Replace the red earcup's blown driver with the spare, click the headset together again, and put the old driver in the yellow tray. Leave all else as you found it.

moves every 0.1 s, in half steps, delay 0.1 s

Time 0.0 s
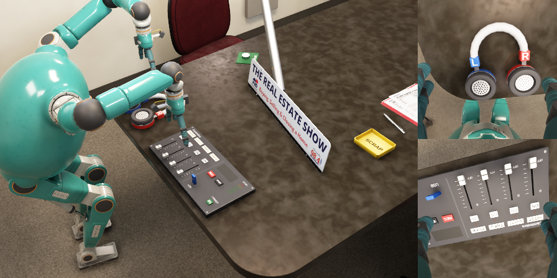C542 R463767559500600500462500592126t500425646i512574647m488574647e407707509 L427760659500600500539500408126t500575645i512426647m488426647e388715721

hold
E510496
E535485
E568471
E595460
E605455
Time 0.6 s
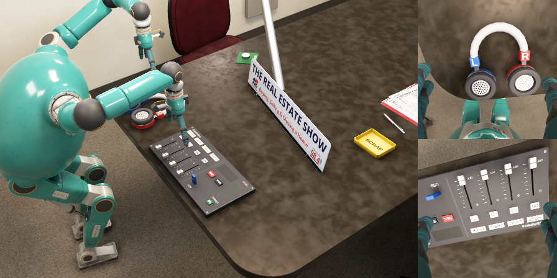C542 R463767559500600500462500592126t500425646i512574647m488574647e407707509 L427760659500600500539500408126t500575645i512426647m488426647e388715721

E595460
E566472
hold
hold
hold
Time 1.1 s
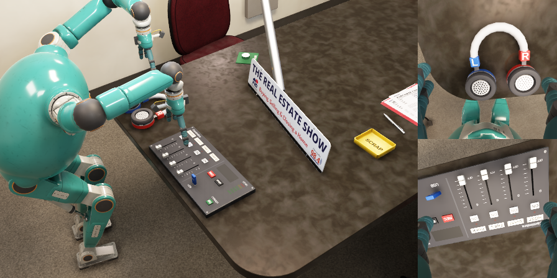C542 R463767559500600500462500592126t500425646i512574647m488574647e407707509 L427760659500600500539500408126t500575645i512426647m488426647e388715721

hold
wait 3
B500501499
B500503496
B501507492
B501510488
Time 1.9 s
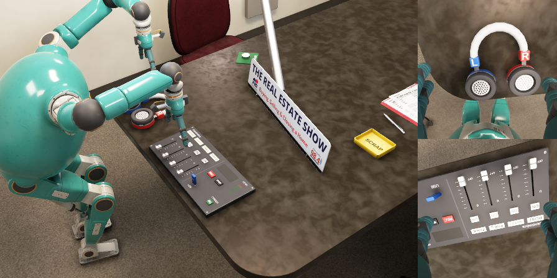C542 R462767558500600500463500593126t500425646i512574647m488574647e405707510 L428760659500600500538500407126t500575645i512426647m488426647e389715721

B501513484
B501516481
B502519478
B502521474
B502524471
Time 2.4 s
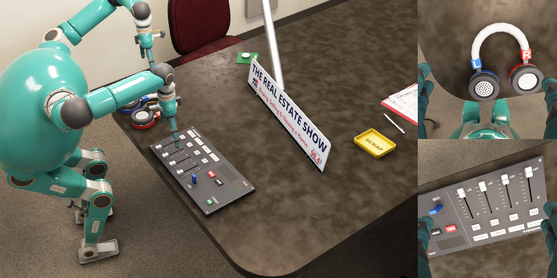C542 R453767557500600500472500596126t500425646i512574647m488574647e394707513 L428760661500600500529500404126t500575645i512426647m488426647e394715725

B502526468
B503528465
B504530463
B504532461
B503534459
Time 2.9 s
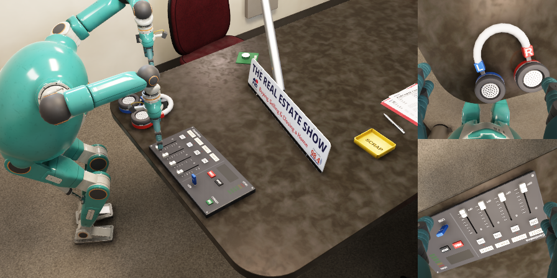C542 R442767556500600500484500599126t500425646i512574647m488574647e376707520 L430760662500600500517500401126t500575645i512426647m488426647e405715730

B503536457
B504537456
B505537454
B505538453
B504538453
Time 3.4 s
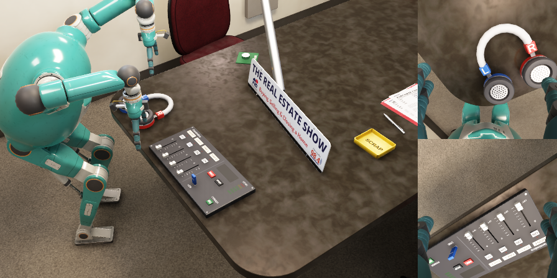C542 R425767557500600500501500600126t500425646i512574647m488574647e354707533 L432760663500600500500500400126t500575645i512426647m488426647e419715735

B504539453
B504539454
B504538454
B504537454
B504537455
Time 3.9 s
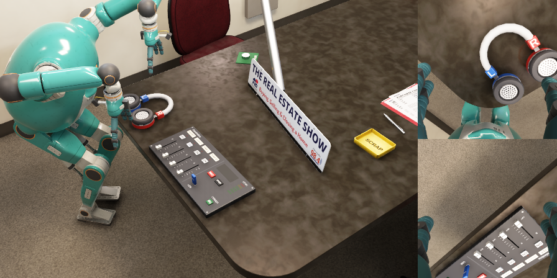C542 R407767562500600500521500598126t500425646i512574647m488574647e334707551 L434760665500600500480500402126t500575645i512426647m488426647e435715738

B504536456
B504534458
B504533460
B503531462
B503529465
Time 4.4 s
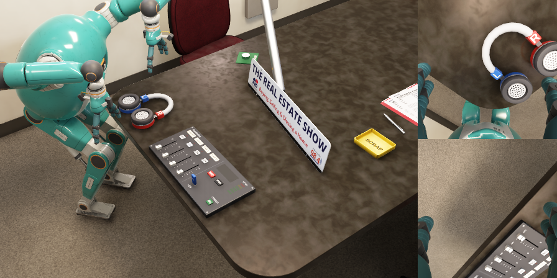C542 R395767567499600500534500594126t500425646i512574647m488574647e320707569 L437760665500600500467500406126t500575645i512426647m488426647e449715737

B503527467
B503525470
B502522473
B501519477
B501517480
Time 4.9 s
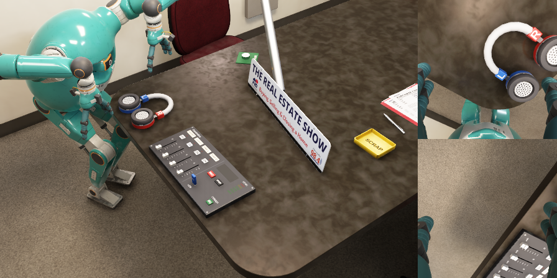C542 R386767573499600500544500590126t500425646i512574647m488574647e312707582 L438760666500600500456500410126t500575645i512426647m488426647e458715736

B501514483
B501511486
B501508491
B501504495
hold
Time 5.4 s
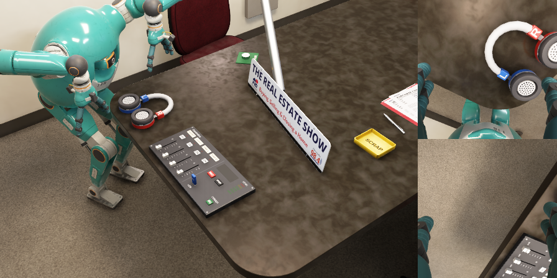C542 R382767576499600500549500587126t500425646i512574647m488574647e309707588 L439760666500600500452500412126t500575645i512426647m488426647e462715735

hold
hold
hold
hold
R499502502500498500500
R498508515502488501500e498512492
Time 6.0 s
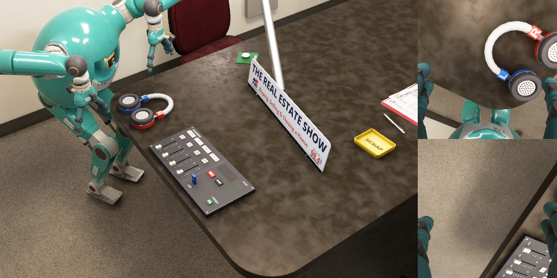C542 R382767575499600500548500587126t500425646i512574647m488574647e309707588 L439760666500600500452500412126t500575645i512426647m488426647e462715735

R498518534504470501500e496532480
R495528554507452502500e495550470
R496532568507436502500e501564462
R499530578506424498500e511574459
R499528580501420498500e519576461
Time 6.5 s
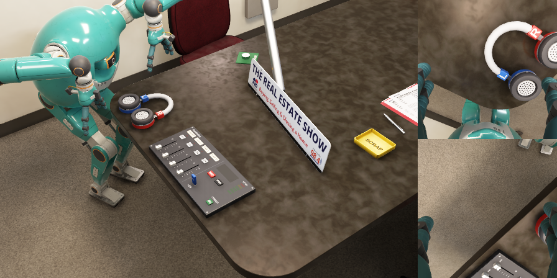C542 R381774589497600504508496600126t500425646i512574647m488574647e309722580 L439760666500600500452500412126t500575645i512426647m488426647e462715735

R500522575497422497500e529570464
R503516564494430495500
R502510548494446495500
R502506527497468497500
R501502510499486498500
